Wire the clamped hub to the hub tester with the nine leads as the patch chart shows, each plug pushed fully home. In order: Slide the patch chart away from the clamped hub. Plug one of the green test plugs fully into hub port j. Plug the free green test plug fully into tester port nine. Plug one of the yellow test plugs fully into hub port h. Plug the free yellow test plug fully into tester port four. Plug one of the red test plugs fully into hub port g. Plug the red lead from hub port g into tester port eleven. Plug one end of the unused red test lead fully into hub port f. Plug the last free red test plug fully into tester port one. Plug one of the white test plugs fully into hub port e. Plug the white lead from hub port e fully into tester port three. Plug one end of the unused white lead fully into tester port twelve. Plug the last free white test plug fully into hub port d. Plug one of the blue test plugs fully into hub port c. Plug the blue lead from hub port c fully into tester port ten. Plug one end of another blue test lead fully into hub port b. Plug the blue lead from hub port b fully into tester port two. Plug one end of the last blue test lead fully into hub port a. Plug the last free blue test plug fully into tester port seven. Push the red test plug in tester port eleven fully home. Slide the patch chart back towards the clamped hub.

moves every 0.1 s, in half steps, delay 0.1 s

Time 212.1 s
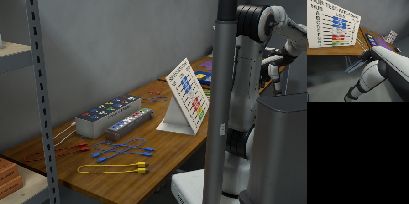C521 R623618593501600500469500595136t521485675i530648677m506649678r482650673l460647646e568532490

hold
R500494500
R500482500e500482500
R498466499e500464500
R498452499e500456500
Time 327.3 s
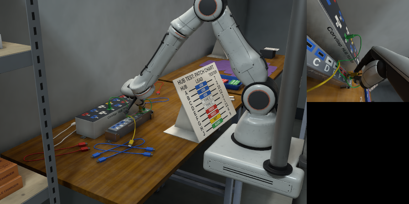C521 R482646629531573561432472568002t515546676i524574678m509564589r486561579l469559573e548524546

R503506501
R503510501
hold
hold
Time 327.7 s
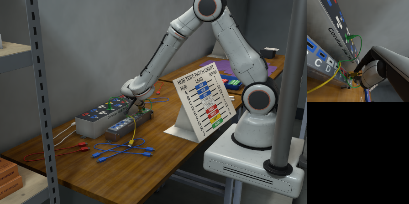C521 R482647628531573561432472568001t514547676i524574678m509564589r486561579l469559573e547525546

hold
R506510501
R506514501
hold
hold
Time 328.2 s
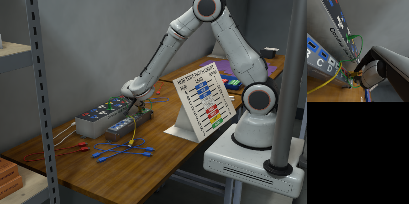C521 R482648628531573561432472568001t514547676i524575678m509564589r486561579l469559573e547525546

hold
hold
hold
hold
R505500504490500507500
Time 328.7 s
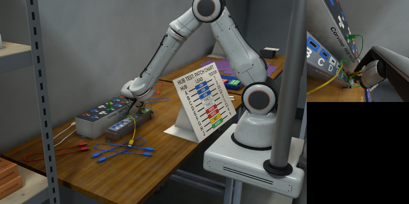C521 R482648628531573561432472568001t515547676i524575678m509564589r486561579l469559573e547525546

R507500507480500513500
R511498509473500518500
R510500508470500520500
R508500509467500522500
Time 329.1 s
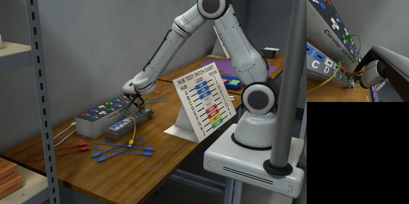C521 R482648629523584549435476572001t515547676i524575678m509564589r486561579l469559573e555521547

R508500509465500523500
R508498509467500522500
R507500507468500521500
R506502506472500519500
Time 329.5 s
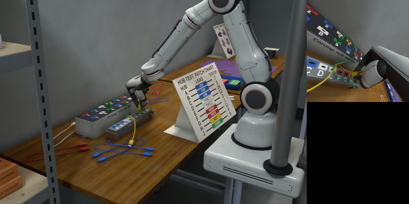C521 R483648630509596527438484577001t514547676i524575678m509564589r486561579l469559573e563518549

R505500504478500517500
R504498502488500511500
hold
hold
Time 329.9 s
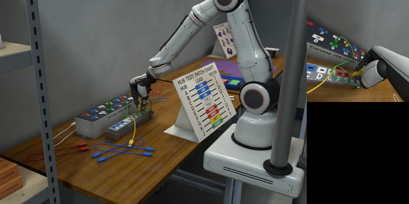C521 R483648630499599514439489579001t515547676i524575678m509564589r486561579l469559573e566517551

R500500500t508521494
R501500502t508522494i503482493
R501506502
R501510502
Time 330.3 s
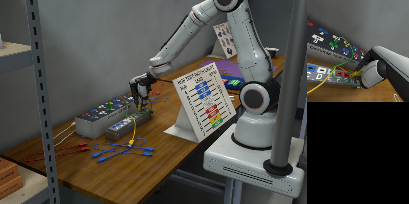C521 R483648630499599514439489579001t515547676i524575678m509564589r486561579l469559573e565517551

R502514499
R502516499501500502500
hold
hold
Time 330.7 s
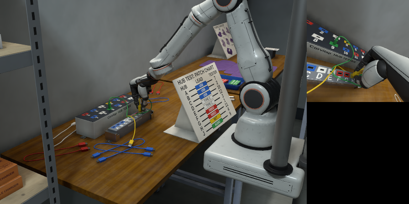C521 R483650630499599514439488579001t514548676i524575678m509564589r486561579l469559573e565517551

hold
R501512502t510531489i505472487m500499501r499500500
Rt511538486i507465483
R501512502t511538485i507465482
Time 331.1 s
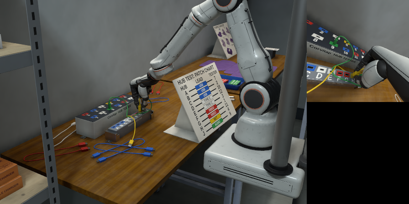C521 R483650630499599514439488579000t514548676i524575678m509564589r485561579l469559573e565518552

R501514502501500502500
Rt511538485i507465482r500501500
R502516499
R502518499
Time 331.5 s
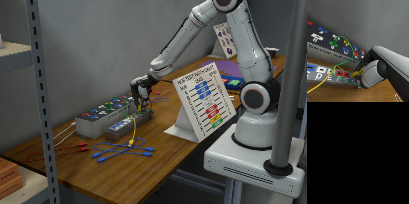C521 R483650630497599515440487579000t513549675i524574678m509564590r486561580l469559573e565518552

R502518499502500499500
hold
hold
R500506500
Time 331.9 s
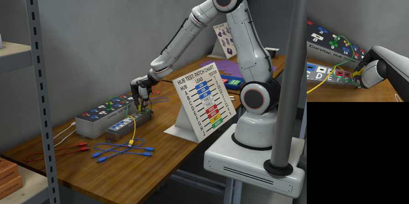C521 R483650630497599516440486579000t513549675i524574678m509564590r486561580l469559573e565518552

R500496500
R501494502
hold
hold
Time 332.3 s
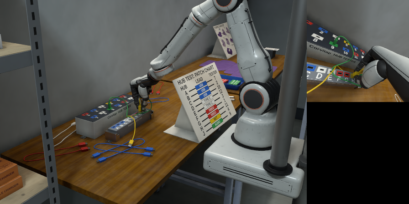C521 R483650630498599515440487579000t513548676i524574678m509563590r486561580l469559573e565517551

hold
Rt511535488i506468485r500500501
Rt509521494i502485493m500499506r500498506l501498505
Rt508504499i499505499m500498513r500495508l502497510
Rt508498500i499513500m500500509r500498506l500499507
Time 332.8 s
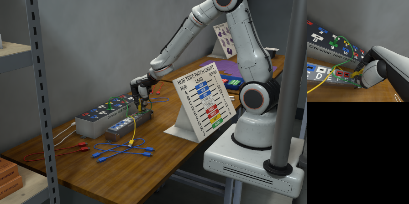C521 R483650630498599515440487579000t514548676i523575678m509562593r486560583l469557576e565517551

Rt508497501i498513500m500500504l500499503
Rt508498501i499511501m500500503r500500503l500500503
Ri499503501m500499505l501499504
Rt504502500i500499500m500500503r500500503l501500502
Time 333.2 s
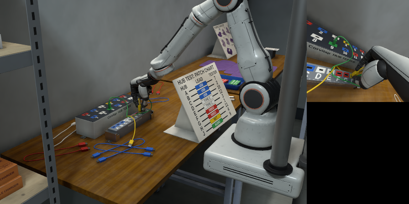C521 R483649630498599516440486579011t521543677i522589678m509562602r486558589l469556582e565517551

Rm500500502r500500503l501500501
R502498499t503503500r500500503
Rt502504499
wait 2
Rt501504499
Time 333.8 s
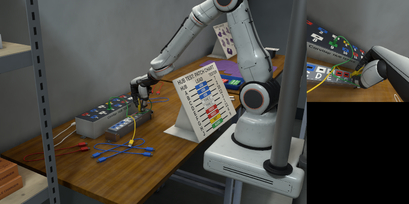C521 R483649630498599516440486579009t522544677i522587678m509562605r486557593l470556584e565517551

Rt501505499
hold
R500500500t501505499
Rt501505499m499500501
Rt501506499
R500498500
Rt501506499
R500496500499498498500
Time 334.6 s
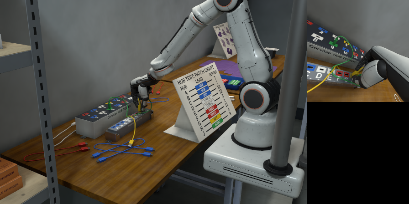C521 R483650630498599515440487579008t522545677i522587678m509562606r486557593l470556584e565517551

R498492501497490495500t501506499
R497488502496486493500
R498486501496486493500m500501500
R498486501497488495500t500505498
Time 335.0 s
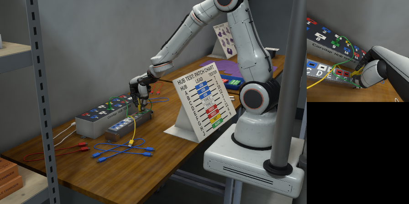C521 R483648630502599513433492573007t522546677i522587678m509562606r486557593l470556584e566517551

R498488501496490498500
R498490501496492498500m500499500
R498490501497490495500t500503499m500499500
R497490499497490495500
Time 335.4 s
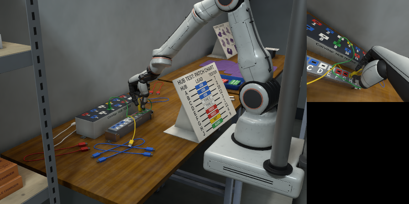C521 R483646630504599511427495569006t521547676i522587678m509562606r486557593l470556584e567517552

R497490499497490495500
R497490499497488495500
R497490499495488496500t501502500
R497492499496492498500
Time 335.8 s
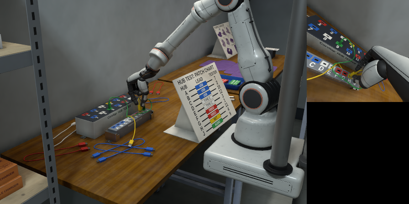C521 R483644630507599509422500563005t521548676i522587678m509562606r486557593l470556584e567517552

hold
R502498499500498500500t500501500
R502498499
Rt500499500
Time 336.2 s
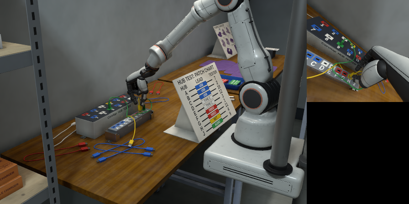C521 R482644630507599508421501561005t522548676i522587678m509562606r486557593l470556584e567517553

Ri501497500
R502496499
Ri500497500
R502498499i499497500
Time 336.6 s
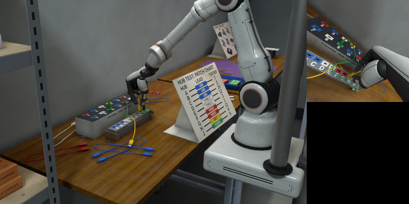C521 R482644630507599508421501561005t521547676i523584678m509561606r486557593l470556584e567517552

Rt500499500
Ri500497500
Ri500496500
hold
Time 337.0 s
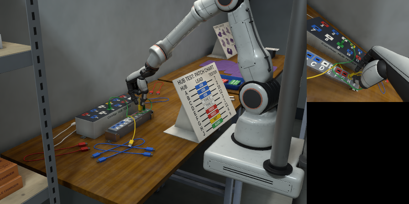C521 R482644630507599508421501561004t521546676i523581678m509561606r486557593l470556584e567517552

Ri500496500
Ri500496500
Ri500496500
Rt500501500
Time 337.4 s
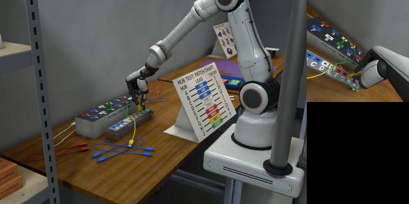C521 R482644630507599508421501561002t521546676i523576678m509561606r486557593l470556584e567517553

Rt501510498i502492497m500500498r500500499l500500499
Rt500504500i500498500m500501500r500500501l500499500
Rt500502500i500499500
R502498499t500504499i500495499m500500499r500500499l501500499
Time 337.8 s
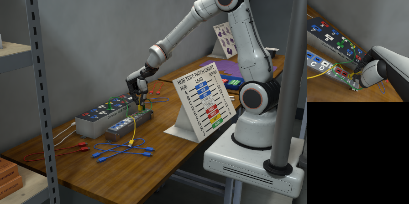C521 R482644630507599508421501561000t521549676i523574678m509562605r486557594l470555584e567517552

Rt501506498i501494498m500500497r500500497l501501498
Rm500500496r500500496l500501497
R502500499i501494498m500500497
Rt501507499i501493498m500500497r500501498l500500498
Rt501508498r500501498
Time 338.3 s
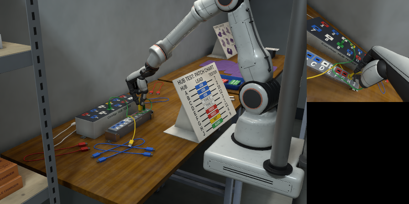C521 R482644630507599508421501561000t521549676i524573678m509562601r486557590l469556581e567517552

Rt501509498i502492497m500500498r500501498l501501498
Rt501511497i502490496m500500498r500500498
Rt501512497i502489496r500500498
Rt501513497i502488496m500500498l500500499
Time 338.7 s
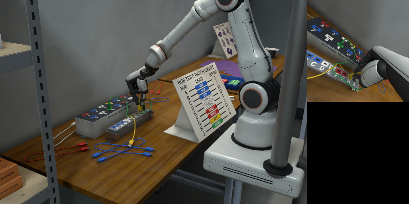C521 R482644630507599508421501561000t522550676i524572678m509562598r486558588l470557579e567517552

Rt501513496i502487495r500501498l500500499
R503504501t501515496i502486495m500500498l500500499
R503510501t501516495i502484494l500500499
R503514498
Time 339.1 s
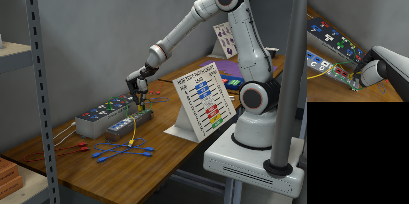C521 R482644630507599508421501561000t521550676i524572678m509562596r486559586l470557578e567517553

R503520498t502518494i503482493m500500499r499500498l501501499
R506526498501500502500
R508530497t502520494i503480492m500500498l501501498
R508534494501500502500
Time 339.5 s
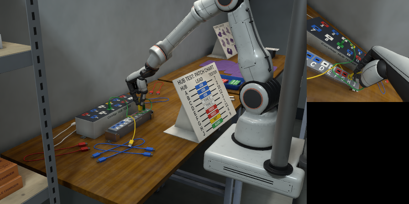C521 R482644630506599510421499561000t521551676i525571678m509562595r486559584l470558577e567517553

R508540494499500503500t503521493i503479491m500501498r500501498l500500499
R511544498499500503500t504522493i504477491l500500499
R512548499t504523492i502477490
R509548499500500500500
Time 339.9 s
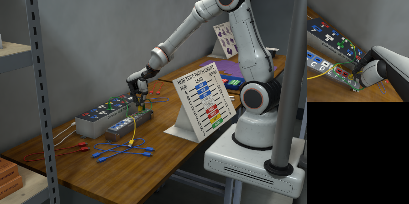C521 R482645630503599511421496561000t518553675i529565676m509563593r486560583l469558575e567517552

Rt508524492i502479490m500500498r500501499l501501499
R514546507
Rt511527491i505477489r500501498l500501499
hold
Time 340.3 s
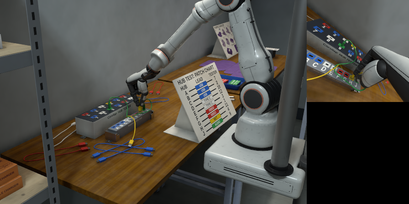C521 R481645629503599512421495561000t513553675i525566676m509563591r486560582l469559574e567517552

Rt511529490i505476488m500501499l500500499
hold
hold
hold
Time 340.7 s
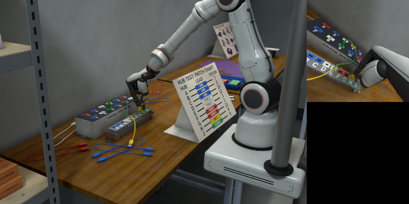C521 R481645629503599512421495561000t513553675i525566676m509564590r486561581l469559573e567517552

Ri505475488m500500499r500501499l501500499
hold
hold
hold
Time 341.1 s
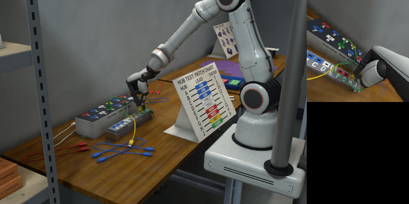C521 R482645629503599512421495561000t513553675i525565676m509564589r486561580l469559572e567517552

hold
hold
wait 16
R511546502
R512546499
